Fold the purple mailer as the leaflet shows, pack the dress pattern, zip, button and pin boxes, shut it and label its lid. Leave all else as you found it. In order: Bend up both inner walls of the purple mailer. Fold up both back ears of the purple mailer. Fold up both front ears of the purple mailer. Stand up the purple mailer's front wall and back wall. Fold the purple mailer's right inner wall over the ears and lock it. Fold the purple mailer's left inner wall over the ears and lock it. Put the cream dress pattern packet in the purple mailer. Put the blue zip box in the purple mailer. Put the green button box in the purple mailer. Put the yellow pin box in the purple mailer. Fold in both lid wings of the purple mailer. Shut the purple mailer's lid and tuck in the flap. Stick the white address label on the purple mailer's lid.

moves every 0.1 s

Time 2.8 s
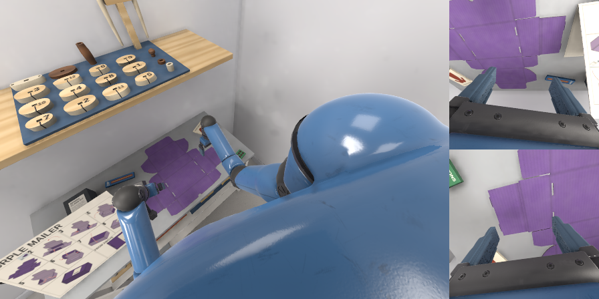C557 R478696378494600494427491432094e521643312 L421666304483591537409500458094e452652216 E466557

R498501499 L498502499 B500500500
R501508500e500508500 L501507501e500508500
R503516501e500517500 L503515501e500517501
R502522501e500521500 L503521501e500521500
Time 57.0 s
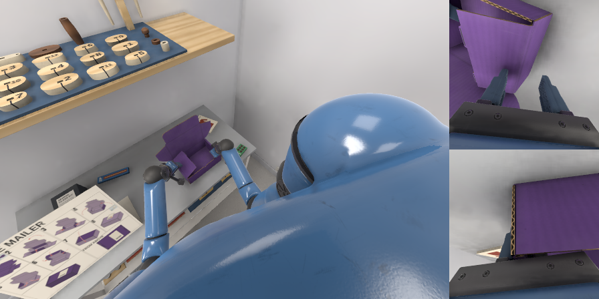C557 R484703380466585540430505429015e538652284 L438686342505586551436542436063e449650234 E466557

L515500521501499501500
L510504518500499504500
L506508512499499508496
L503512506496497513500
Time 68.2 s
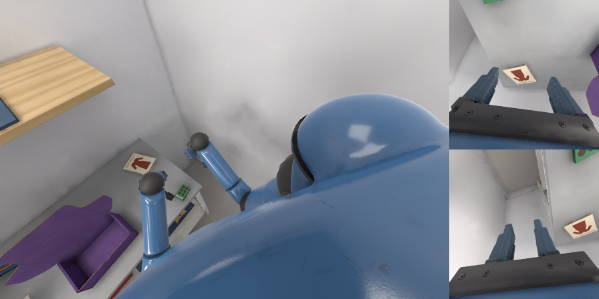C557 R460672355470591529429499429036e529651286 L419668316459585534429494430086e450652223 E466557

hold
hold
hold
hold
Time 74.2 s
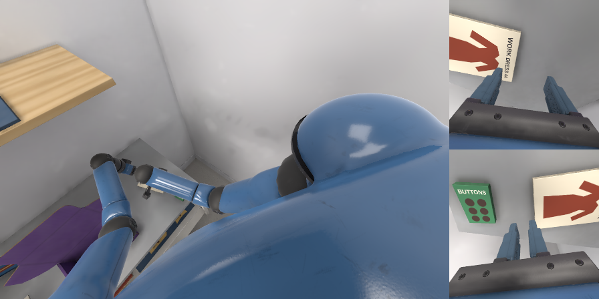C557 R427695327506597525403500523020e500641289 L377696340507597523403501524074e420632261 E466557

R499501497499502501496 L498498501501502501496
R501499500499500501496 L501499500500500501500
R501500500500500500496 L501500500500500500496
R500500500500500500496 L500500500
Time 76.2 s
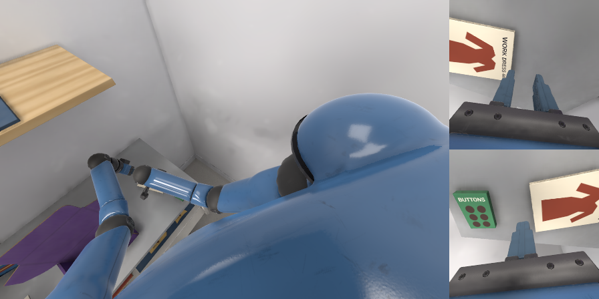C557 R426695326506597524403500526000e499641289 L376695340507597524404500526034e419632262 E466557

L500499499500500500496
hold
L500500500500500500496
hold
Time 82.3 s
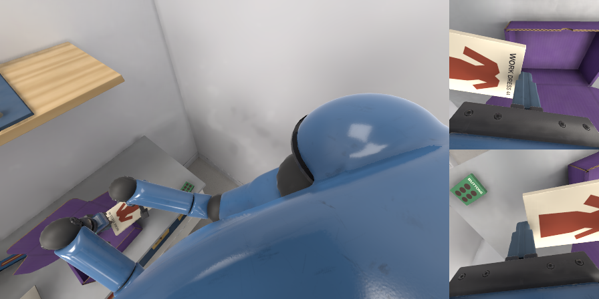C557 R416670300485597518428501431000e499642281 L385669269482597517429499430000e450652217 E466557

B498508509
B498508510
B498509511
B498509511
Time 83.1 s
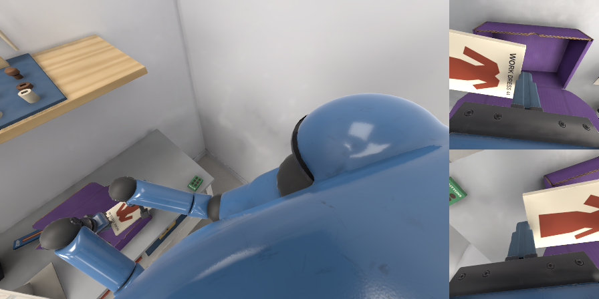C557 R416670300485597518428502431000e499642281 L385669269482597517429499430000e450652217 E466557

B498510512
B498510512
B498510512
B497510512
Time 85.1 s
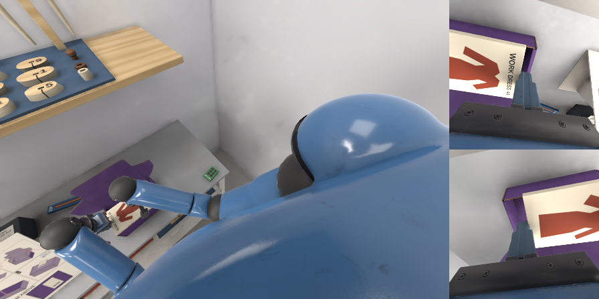C557 R416670300485597518428502431000e499642281 L385669269482597517429499430000e450652217 E466557

hold
R492508506 L496509512
R485517516 L490519522
R482521520 L487523526
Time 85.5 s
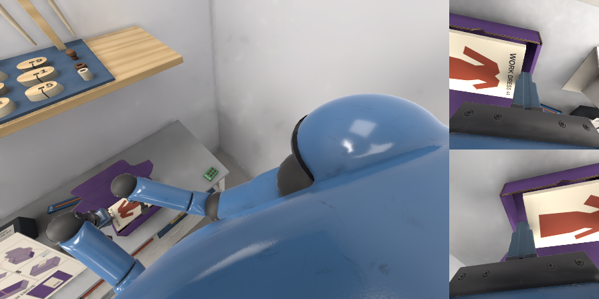C557 R412675306485597518428502431000e497641283 L381675275482597517429499430000e448652219 E466557

R482520520 L487522525
R485516515500499502500 L490517520
R489510510 L494511515
R494504503 L499505508
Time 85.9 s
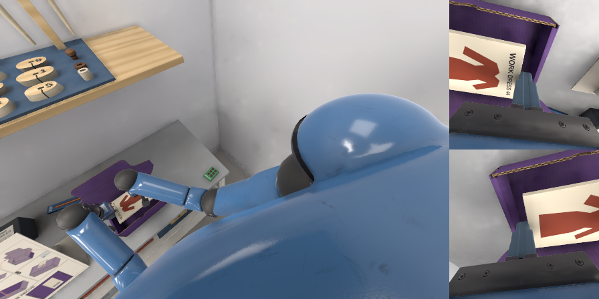C557 R408682313485597518428502431000e495639286 L377682282483597517429499430000e444651222 E466557

R497500498
hold
hold
L502500503
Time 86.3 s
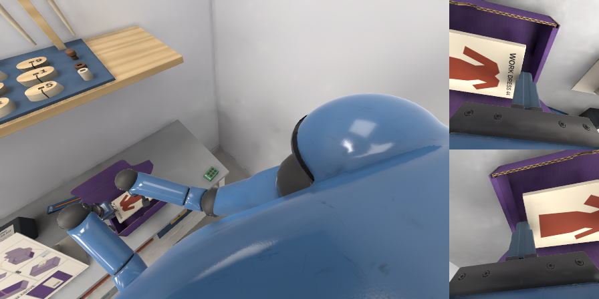C557 R408682313484597519428502431000e494639286 L376682282482597517429499430000e444651223 E466557

R497503497 L502505503
R497516497 L502519503
R497529497 L502531502
R497534497 L502535502
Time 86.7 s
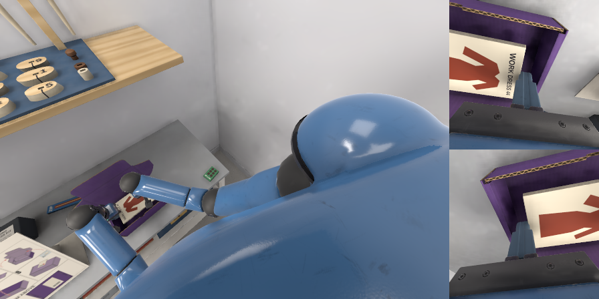C557 R407691313484597519428502431000e495639286 L376692282482597517429499430000e445652221 E466557

R498533497 L503535502
R498529497 L503531503
R498524497 L503524503
R497516497 L502516502
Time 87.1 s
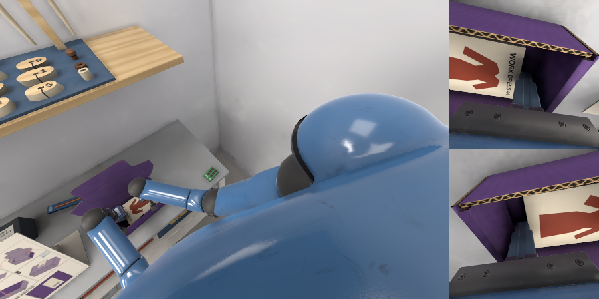C557 R408704313484597519428502431000e495639286 L376704282482597517429499430000e447652220 E466557

R498508497 L502510501
R500503500 L500504499
R502500501 L498501498
R502499501 L498500498
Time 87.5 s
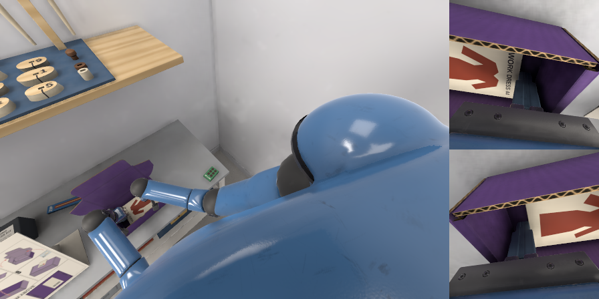C557 R408705313483597518428501430000e495639286 L376706282483597517429500430000e447652220 E466557

R501500501500499500500
hold
hold
R500476500 L500477500
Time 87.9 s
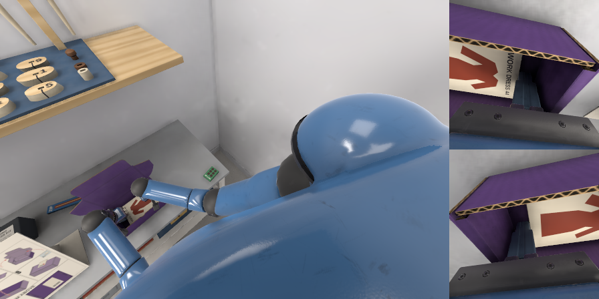C557 R408704313483597518429501430000e496639286 L376705281483597517429500430000e447652220 E466557

R500453499 L500454500
R501446499 L500445500
R505450501 L503449498
R522469509501500501500 L518469492
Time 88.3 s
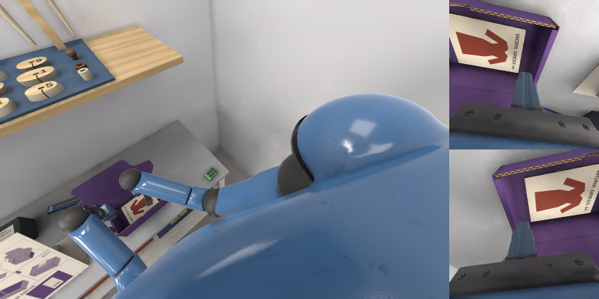C557 R410682314482597518429500430000e496640286 L377683281483597518429500430000e444651222 E466557

R540489517502500502500 L533490487
R550499520503500503500 L534499487
R553499520503500503500 L525499491
R552499520503501502500 L513499495
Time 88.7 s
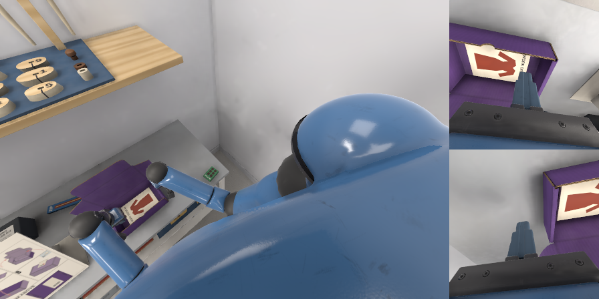C557 R431681323478595522429500430000e514648286 L389682276483597518429500430000e453652214 E466557

R549500520503501502500
R548501521503500502500 L499501500500500500500
R549501521503500502500
R549503519504500503500 L500500500
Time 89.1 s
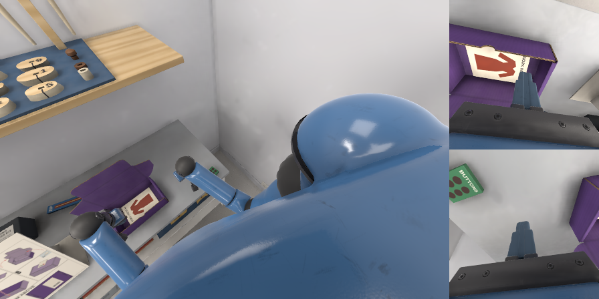C557 R454681332474593526429500430000e533652281 L390682276483597518429500430000e455652213 E466557

R547506518504500503500 L501500500500500500540
R536511514 L501499500500500500540
R522514509502501501500 L500499500500500500540
R509510504 L499500500500500500540
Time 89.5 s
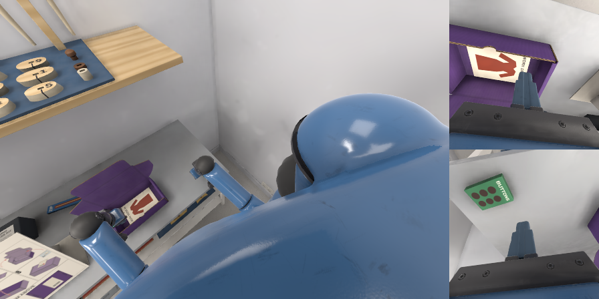C557 R467686338471591530428500430000e545652274 L389682276483597518429500430000e454652214 E466557

L499501500500500500540
R500500500 L499501500500500500540
L500500500500500500540
L501499500500500500530
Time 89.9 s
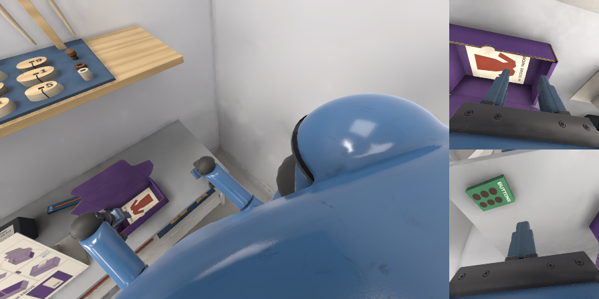C557 R468686338472591530428500430000e546652273 L390682276483597518429500430057e454652213 E466557

hold
hold
hold
B499502498
B497506491
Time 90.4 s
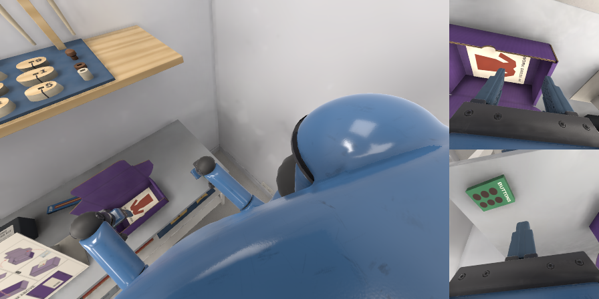C557 R468686338472591530428500430000e546652273 L390682276483597518429500430066e454652213 E466557

B494513480
B491520470
B488526461
B486531453
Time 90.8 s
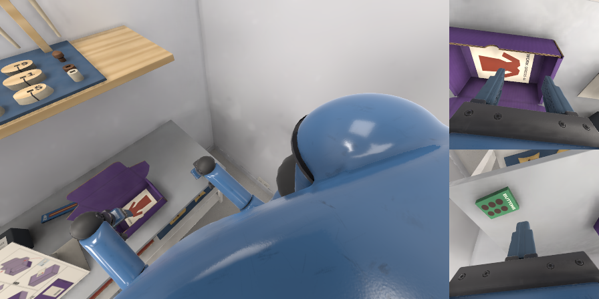C557 R467687337471591530428500430000e545652272 L389682276483597517429500430066e454652213 E466557

B485536446
B484540441
B483542438
B482543436
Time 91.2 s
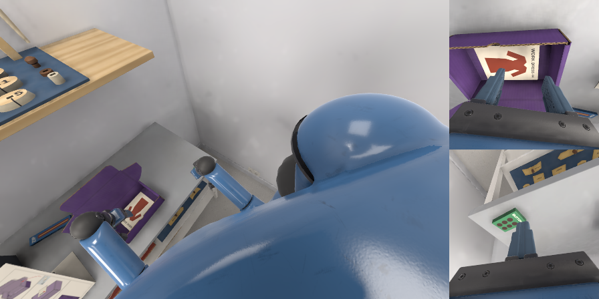C557 R467686338471591530428500430000e545652273 L389682276483597518429500430066e454652213 E466557

R499500500 B482543435
B483542436
B484540439
B485537444
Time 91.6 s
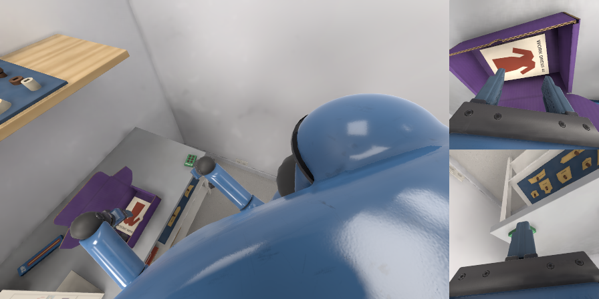C557 R467686338471591530428500430000e546652274 L389682276483597518429500430066e454652214 E466557

B486532451
B488527458
B490522466
B493516475
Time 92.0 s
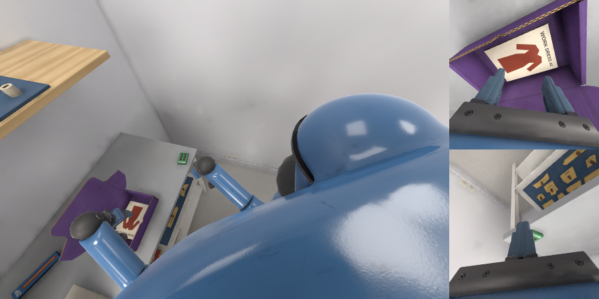C557 R468686338472591530428501430000e546652273 L390682276483597518429500430066e454652214 E466557

B496509486
hold
hold
hold
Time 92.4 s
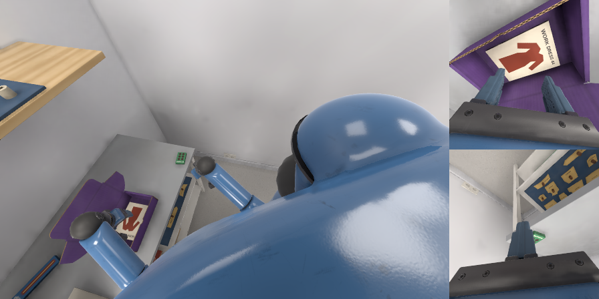C557 R468686338472591530428501430000e546652273 L390682276483597518429500430066e454652214 E466557

hold
hold
hold
L499500499
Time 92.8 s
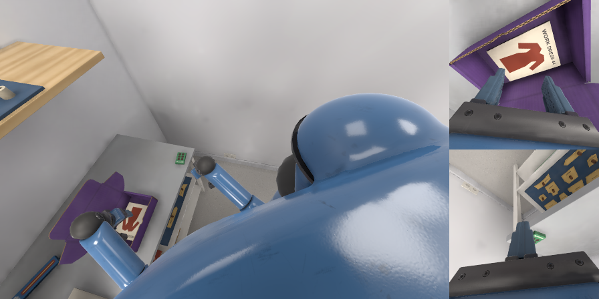C557 R467686338472591530428500430000e546652273 L390682276483597518429500430066e454652214 E466557

hold
hold
L492483479493502510500
L484466456486505520500
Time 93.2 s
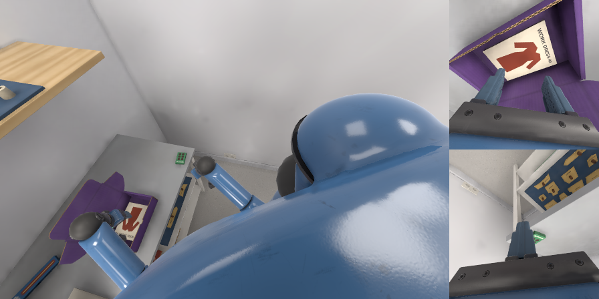C557 R468687338472591530428500430000e546652272 L388679272477596514428493431066e455652212 E466557

L483461448482506521500
L483462446480505518500
L479464446478505513500
L474468448475507507500
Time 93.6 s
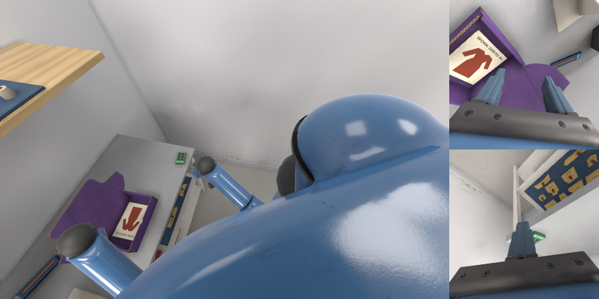C557 R467686338471591530428500430000e545652273 L380663249453588490429455446066e459652210 E466557

L465474454474509502500
L456481459475511498500
L449488466479514495500
L445495474483517493500
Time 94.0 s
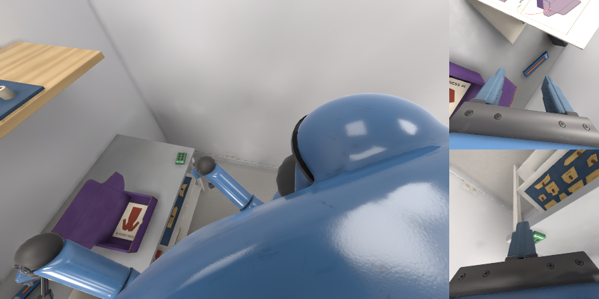C557 R467687338471591530428500430000e546652273 L362654231451581469421444478066e448652217 E466557

L442505485488519493500
L442515495492520493500
L446526501494517491500
L450534503494514489500
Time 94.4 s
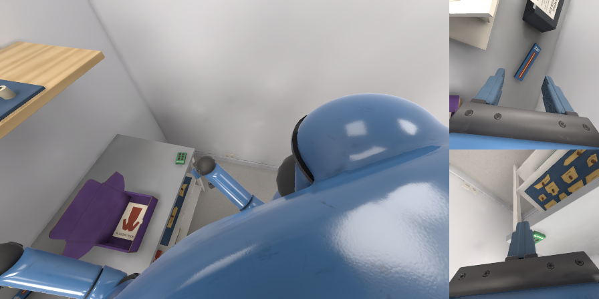C557 R467686338471591530428500430000e546652273 L337661227453584471412454508066e431649222 E466557

L455536499490511486500
L460536493486508483500
L462536492485510482500
L463537494486514484500
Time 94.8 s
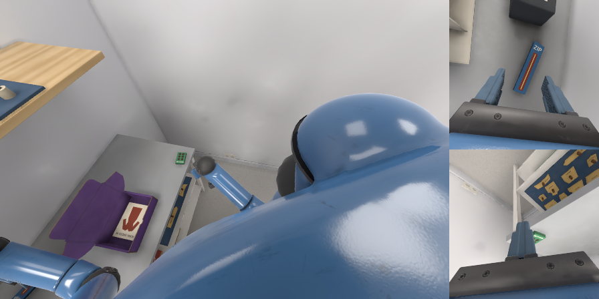C557 R468686338471591530428500430000e546652273 L319677225470587461406481529066e412642227 E466557

L468534497490516487500
L476528499494515490500
L485519500497511494500
L494508501
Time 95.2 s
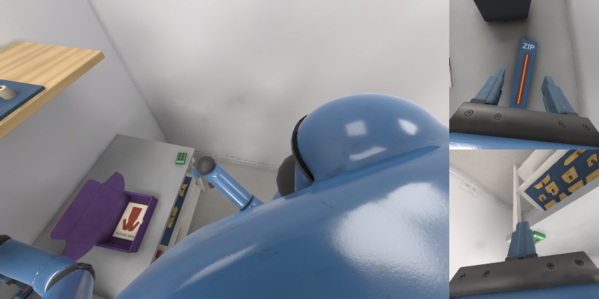C557 R468687338472591530428500430000e546652273 L308690224476587456413500549066e400634229 E466557

L499501500500502500500
hold
L500500500
L498507499
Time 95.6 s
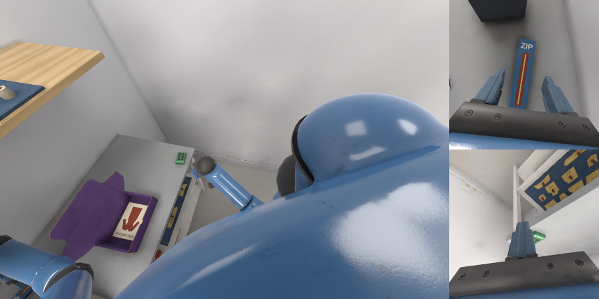C557 R467687338472591530428500430000e546652273 L307690224475587457414500550066e399634229 E466557

L496519495
L494527492
L494528492
L496524495
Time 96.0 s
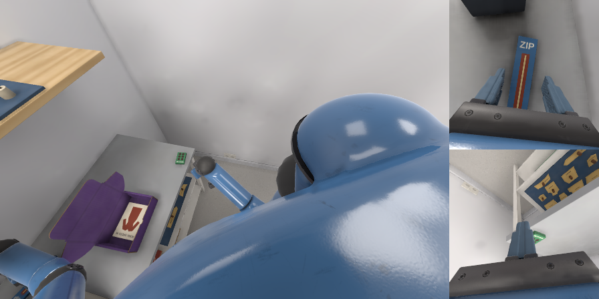C557 R468686338472591530428500430000e546652273 L305701221475587457413500550066e395631229 E466557

L498516498
L500508500
hold
hold
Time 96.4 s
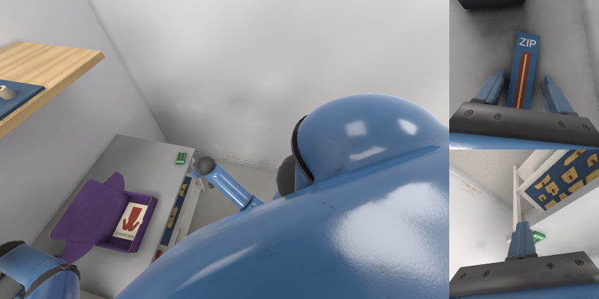C557 R467687338472591530428500430000e546652273 L305705221475587457414500550066e393629229 E466557

L500500500500500500495
hold
L500500500
hold
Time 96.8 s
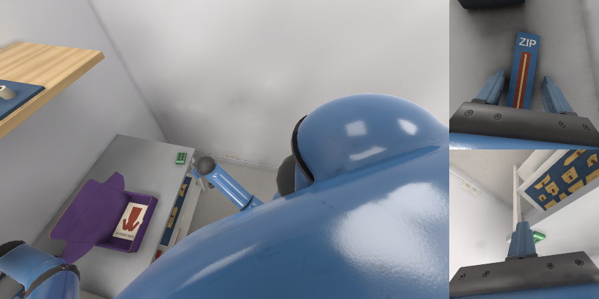C557 R468687338472591530428500430000e546652273 L305705221475587457414500550061e393629229 E466557

hold
L501500500500500500495
hold
L500499500500500500495
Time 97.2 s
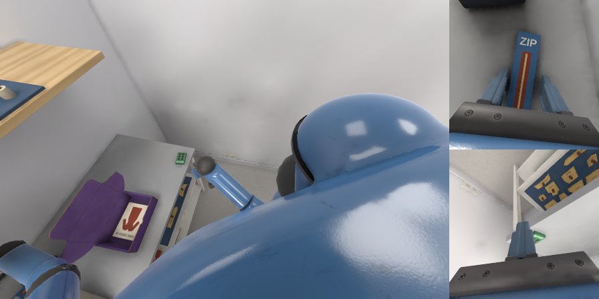C557 R467687338472591530428500430000e546652273 L305706221475587457414500550051e393629229 E466557

hold
L500500500500500500495
hold
L500499500500500500495
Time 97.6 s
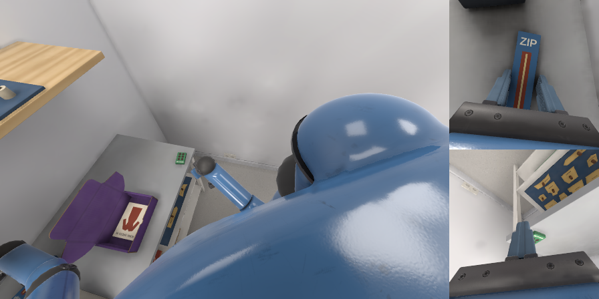C557 R468687338472591530428500430000e546652273 L305706221475587457414500550041e393629229 E466557

L500499500
L500500500500500500495
hold
hold
hold
L500500500500500500495
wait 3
L500500499
hold
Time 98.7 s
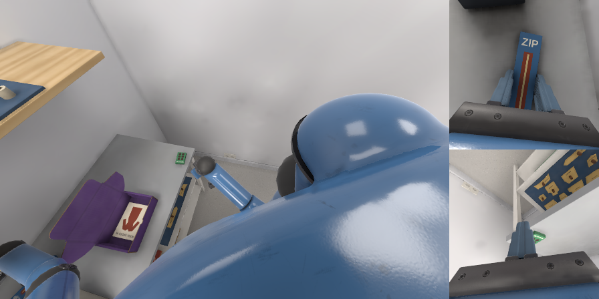C557 R467687338472591530428500430000e546652273 L305705221475587457414500550039e393629229 E466557

hold
hold
L500495499
L500489499
L500479500
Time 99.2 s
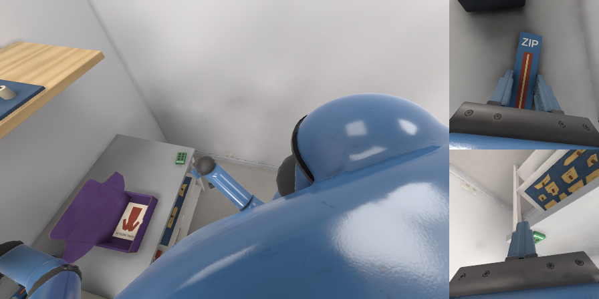C557 R468687338472591530428500430000e546652273 L305703220475587457414500550039e394630229 E466557

L500470504502499500500
L499465522514497502500
L497463542526494504500
L498463552530490507500
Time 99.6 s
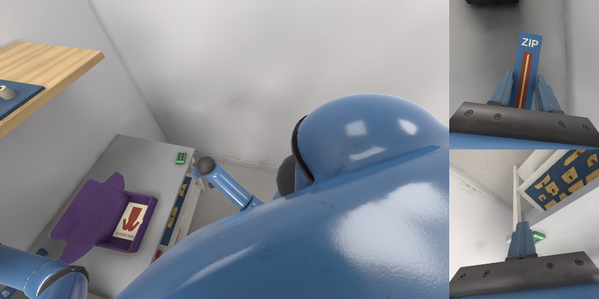C557 R467686338472591530428500430000e546652273 L304688230473593474411487545039e397633228 E466557

L499464555530488509500
L502465555528485509500
L505464555528483508500
L508464554528481506500
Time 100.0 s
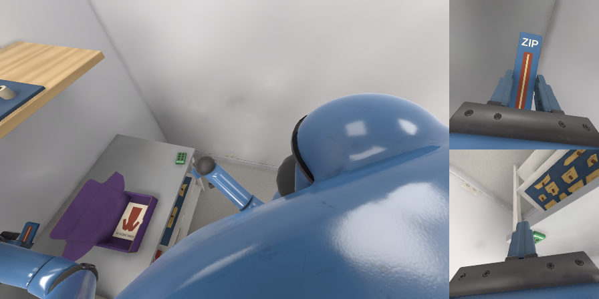C557 R468687338472591530428500430000e546652273 L305672254462592507409461512039e402636229 E466557

L511464554528479504500
L514463552528479502500
L518463549529480499500
L522463546529480496500
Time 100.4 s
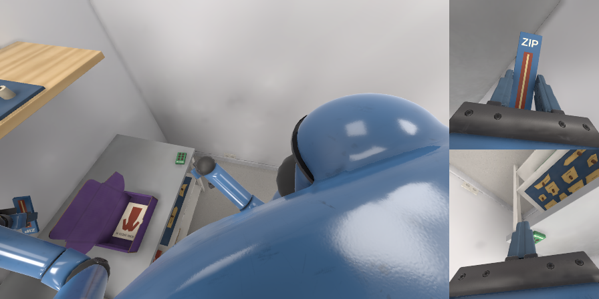C557 R468687338472591530428500430000e546652273 L311656277452582532414463466039e408639232 E466557

L526462544529481494500
L530463542529482492500
L534464540528483489500
L538467538528485486500
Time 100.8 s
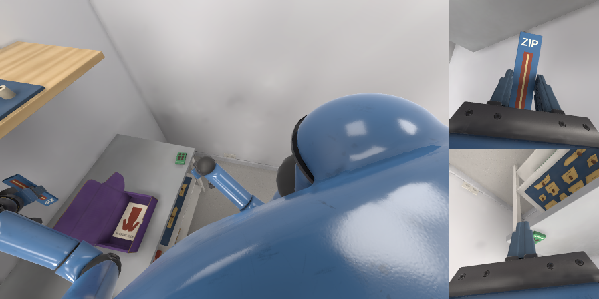C557 R468687338472591530428500430000e546652273 L324639297449570551426495433039e414641235 E466557

L542470536527486483500
L546475534525488480500
L550480533523489478500
L554487531520491475500
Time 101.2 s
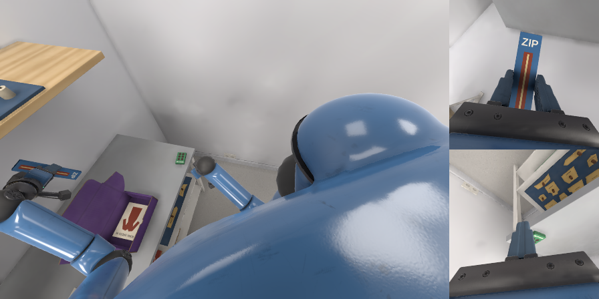C557 R468687338472591530428500430000e546652273 L344628312456560567447542427039e420643238 E466557

L556494528517493473500
L558502525513494472500
L559511522509495471500
L558519516505495470500
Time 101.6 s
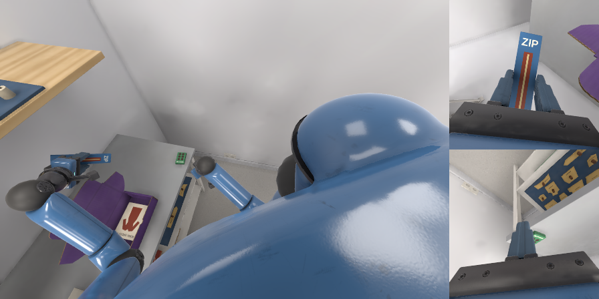C557 R467687338472591530428500430000e546652273 L370628324474560576479573435039e429646238 E466557

L556526510502494469500
L552534501498492468500
L546541491494490468500
L533546480492486469500
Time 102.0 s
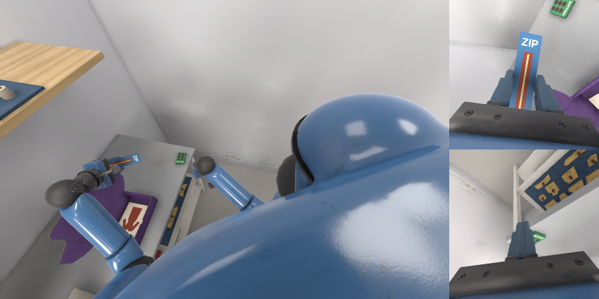C557 R467687338472591530428500430000e546652273 L393643325496568573524571434039e438649232 E466557

L521548471490483471500
L509547462490480474500
L500544457490477477500
L494541453489475479500
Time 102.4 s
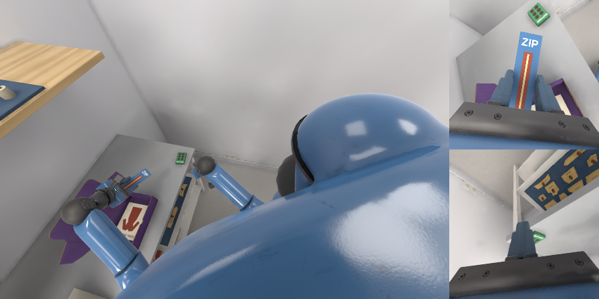C557 R468687338472591530428500430000e546652273 L399664309505578563568543441039e447652221 E466557

L490537451489475481500
L486532450490474481500
L483528450491474482500
L483519459492478485500
